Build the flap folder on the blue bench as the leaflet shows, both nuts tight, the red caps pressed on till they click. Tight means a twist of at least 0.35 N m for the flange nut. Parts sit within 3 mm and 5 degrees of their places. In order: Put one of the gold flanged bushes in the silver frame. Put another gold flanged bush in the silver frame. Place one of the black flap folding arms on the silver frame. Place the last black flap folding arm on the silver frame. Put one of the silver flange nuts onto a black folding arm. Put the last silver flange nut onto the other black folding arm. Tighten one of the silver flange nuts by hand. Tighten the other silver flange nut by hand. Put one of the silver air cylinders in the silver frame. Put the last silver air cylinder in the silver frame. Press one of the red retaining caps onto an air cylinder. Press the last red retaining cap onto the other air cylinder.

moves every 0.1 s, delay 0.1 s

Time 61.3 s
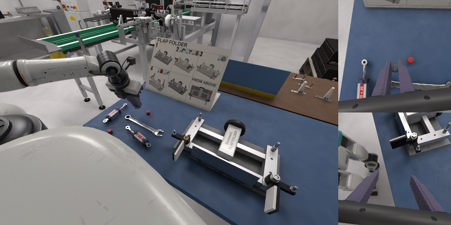C543 R588589258458585532572510569060e607569174 L464606380515592536591502459016e390539318

R489504529509465479480e510483535 L538487461497522501500
R489503529507464480500e508482539 L538488461497522500500
R488503529506463481500e505483541 L538488461498522499500
R489504529505462483500e502482541 L538488461498522499500
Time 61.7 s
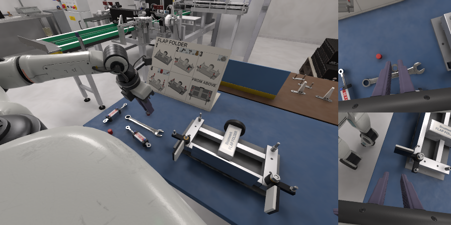C543 R583591271470593523524484596030e610562192 L481600363524594526572501431016e394539323

R489504528504462484500e500478539 L539487461499523499500
R489504528502462485500e497478539 L539489461500523498500
R489504527501461485500e494476540 L538490461500523497500
R490505526500460486500e491478538 L535492464500522496500
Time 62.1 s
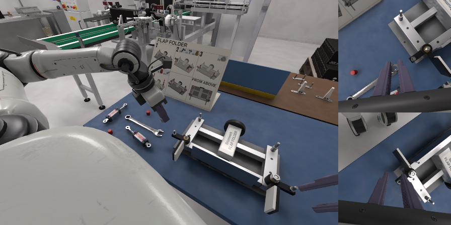C543 R578593284483598512461482590030e609551210 L498595346533593516544500410016e403539332

R491506525499461488500e487483538 L531496468501520496500
R492507521497464490500e485487535 L522502477501516497500
R494508517497468492500e487485527 L511506488500511498500
R496507510498477494500e492486516 L504504495500505498500
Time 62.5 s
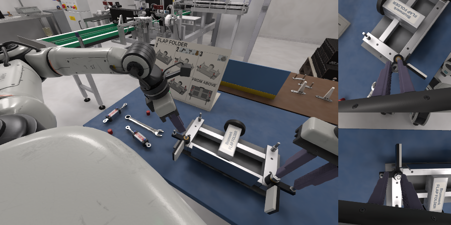C543 R574596294496600502416495554030e603544225 L510594333540591507517500401016e408538337

R499506504499486496500
R500504501500493499500
R500501501500498500500
hold
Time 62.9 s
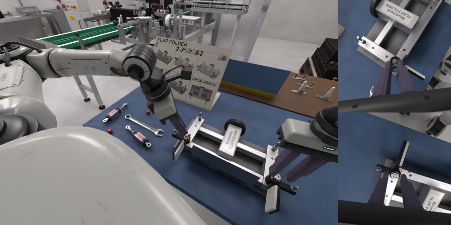C543 R573597296500600500407500537030e601542227 L511594333542591506515500401016e408538336

hold
L506501501
L511502501
L511503501
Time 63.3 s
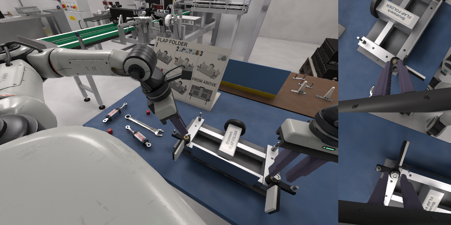C543 R573597296500600500407500537030e602542227 L512594333542591506515500401016e409538337

L509503502
L505503501
L502505500
L501505500
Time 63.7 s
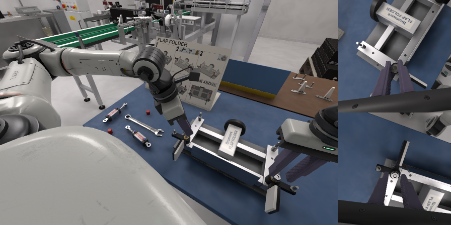C543 R573597296500600500407500537030e601542227 L516596334541591506515500401016e413539340

L501504500
L500504500
L500504500
L500504500
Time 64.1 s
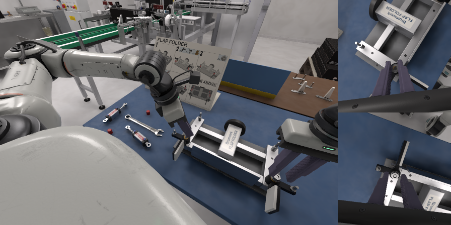C543 R573597296500600500407500537030e601542227 L516598334542591506515500401016e413539340

L500505500
L500506500
L500505500
hold
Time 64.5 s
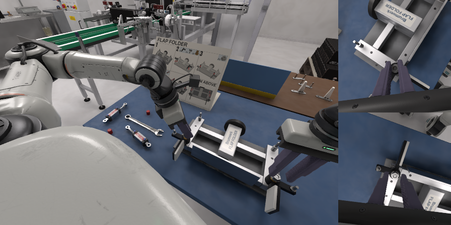C543 R573597296500600500407500537030e601542227 L516600333541591506515500401016e413539340

hold
hold
L500501500500500500513
hold
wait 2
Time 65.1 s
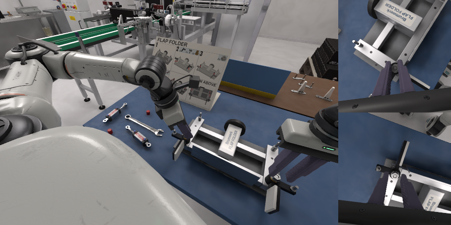C543 R573597296500600500407500537030e601542227 L516601333541591506515500401026e413539340

hold
hold
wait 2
L500492500
L500485500499497500500
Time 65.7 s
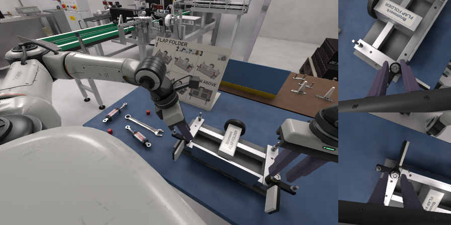C543 R573597296500600500407500537030e601542227 L516599333541591506515500401029e413539340

L501485500493484502500e509493504
L501488500487471505500e517493510
L500494500484463506500e521494510
L499500499484459507500
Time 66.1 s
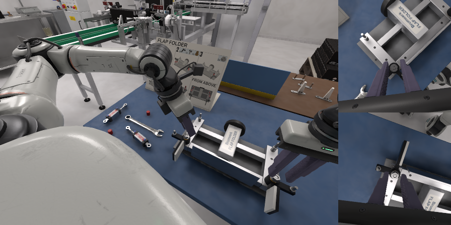C543 R573598296500600500407500537030e601542227 L516595333534594505552486415029e419537343

L499503500485457507500
L499504500487456507500
L498504500489456508500
L497503499490455508500e521494506
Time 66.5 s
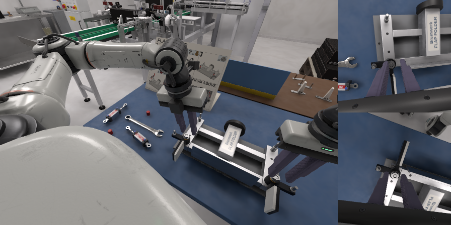C543 R573598296500600500407500537030e601542227 L515596333520598503594482470029e429537347

L497503499491455508500
L498503500493456508500
L498503500495459508500
L498503499497464507500
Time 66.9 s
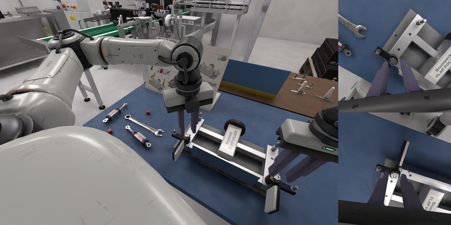C543 R573598296500600500407500537030e601542227 L514597333506600501593494537029e437534349

L498502499499474505500
L499501500500484503500
L499501500500492502500
L500500500
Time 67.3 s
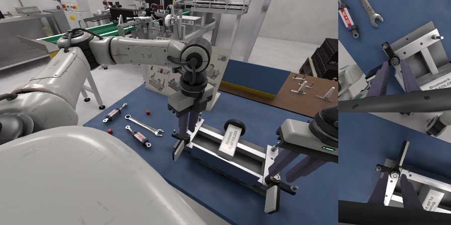C543 R573598296500600500407500537030e601542227 L514598333500600500579500561029e441534350

hold
hold
R500505500 L500504501
R500509501 L500509501
R500510501 L500510501
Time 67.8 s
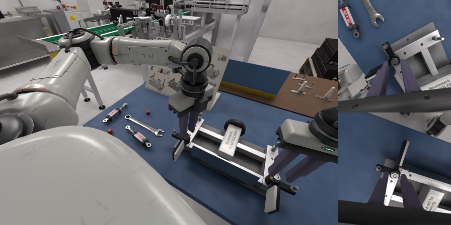C543 R573599296500600500407500537030e601543227 L514599333500600500579500561029e441535350

R499508500 L500508500
R500504500 L500504500
R500501500 L500501500500499500500
hold
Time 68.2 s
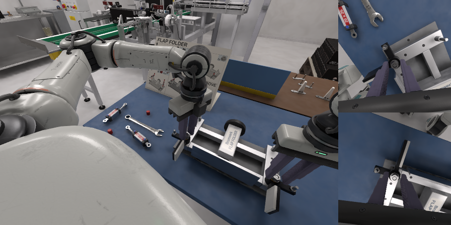C543 R573602296500600500407500537030e601544227 L514602333500600500579500561029e441536350

R500500500500500500470 L500500500500500500471
hold
hold
hold
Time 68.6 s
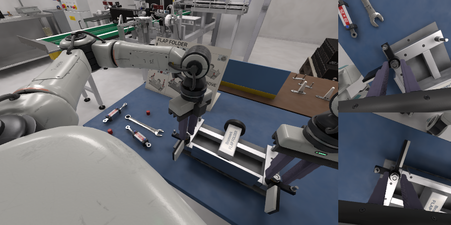C543 R573602296500600500407500537026e601544227 L514602333500600500579500562016e441536350

hold
hold
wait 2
R500500500500507500500 L500500500500508500500
R500501500500517500500 L500501500500518500500
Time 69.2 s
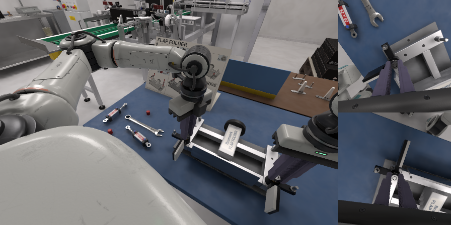C543 R573602296500600500408500538016e601544227 L514602333500600500580500560016e441536350

R500501500500531500500 L500501500500532500500e499499500
R500501500500543500500 L500501500499544500500
R500501500500547500500 L500501500499549500500
R500501500500548500500 L500501500500550500500
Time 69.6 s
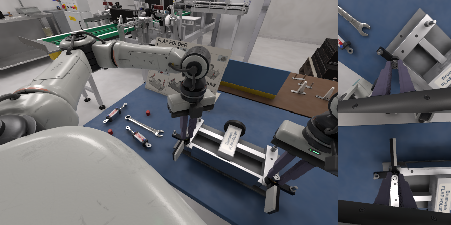C543 R573602296500600500439500580016e601545227 L514602333500600500600500510016e441536350

R500501500500548500500 L500501500500550500500e499499500
R500501500500548500500 L500501500500550500500
R500501500500548500500e499508500 L500501500500550500500
R500501500500548500500 L500501500500550500500
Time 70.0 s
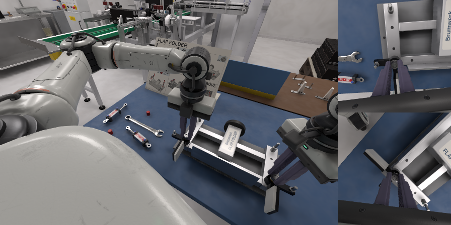C543 R573603296500600500509500600016e601547228 L514603333500600500578500438016e441537350

R501501500500548500500 L500501500500550500500
R500501500500548500500e500501500 L500501500500551500500e500498500
R500501500500548500500 L500501500500551500500
R500501500500548500500 L500501500500550500500
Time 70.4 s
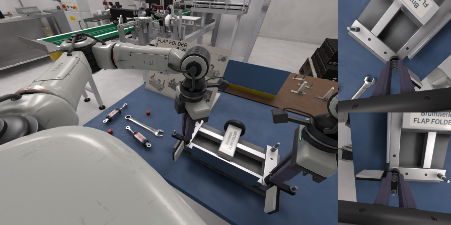C543 R573602296500600500574500567016e601548228 L514602333500600500512500401016e440537350

R500501500500548500500e502497497 L500501500500550500500
R500501500500548500500 L500501500500550500500
R500501500500548500500 L500501500500550500500
R500501500500548500500 L500501500500551500500e500499500
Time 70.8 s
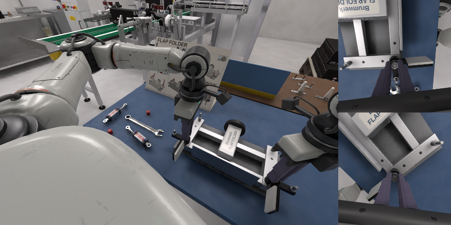C543 R573602296500600500600500500016e601547228 L514602333500600500439500421016e440537350

R500501500500548500500 L500501500500551500500
R500501500500548500500 L500501500500550500500
R500501500500548500500 L500501501500550500500
R500501500500548500500 L500501501500550500500
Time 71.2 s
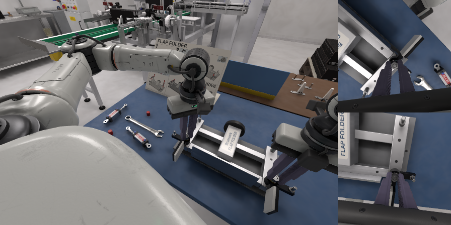C543 R573603296500600500573500432016e601549228 L514603333500600500401500486016e440538350

R500501500500548500500e500503500 L500501501501550500500e501498500
R500501500500548500500e502497498 L500501500501550500500
R500501500500548500500e502492499 L500501500500550500500
R500501500500548500500 L500501500500551500500
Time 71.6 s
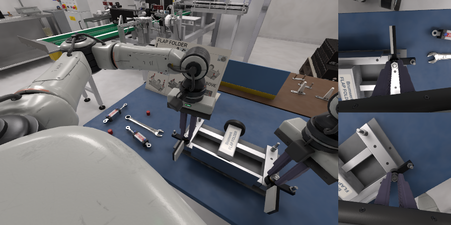C543 R573602296500600500508500400016e601547228 L514603333500600500420500560016e440537350

R500501500500548500500 L500501500500551500500
R500501500500545500510 L500501500500547500510
R500501500500527500508 L500501500500528500508
R500501500500509500500 L500501500500509500500
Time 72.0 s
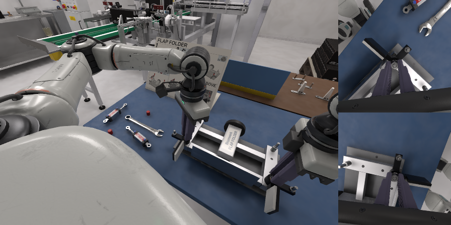C543 R573603296500600500444500417020e601548228 L514603333500600500478500598016e440538350

hold
hold
hold
R500499500500496500500 L500499500500496500500
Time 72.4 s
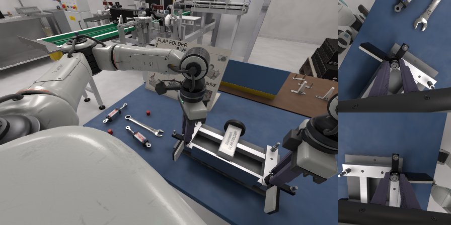C543 R573603296500600500441500419024e601548228 L514603333500600500481500598024e440538350

R500499500500477500500 L500499501500478500500
R500500500500458500500 L500500501500458500500e500498500
R500500500500450500500 L500501500500449500500
R500500500500448500500 L500500499500448500500
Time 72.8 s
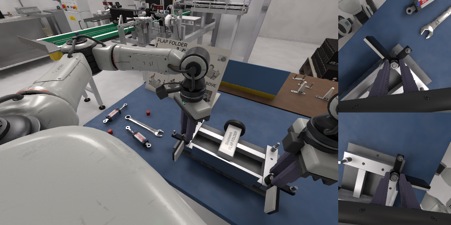C543 R573603296500600500481500402024e601547227 L514604333500600500441500581024e440539350

R500501500500448500500e501498500 L500500500500448500500e501498500
R500500500500448500500 L500500500500448500500
R500499500500448500500 L501499500500448500500
R500499500500448500500 L500499500500448500500
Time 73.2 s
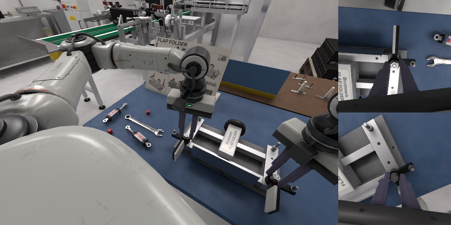C543 R573602296500600500558500418024e601545227 L514602333500600500401500514024e441537350

R500500501500448500500 L500500500500448500500
R500500501500448500500 L500500500500448500500e499496500
R500500500500447500500 L500500500500448500500
R500500500500447500500 L500500500500448499500
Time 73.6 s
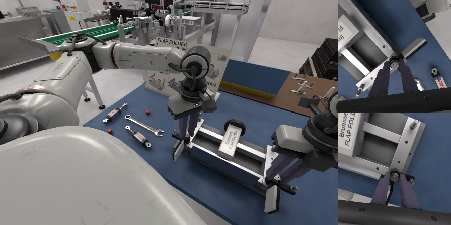C543 R573602296500600500599500485024e601544227 L514602333500600500421500438024e441536350

R500500500500448500500 L500501500500448499500
R500500500500448500500 L500500500500448500500
R500500500500448501500 L500500500500448500500
R500500500500448501500 L500500500500448500500e499498500
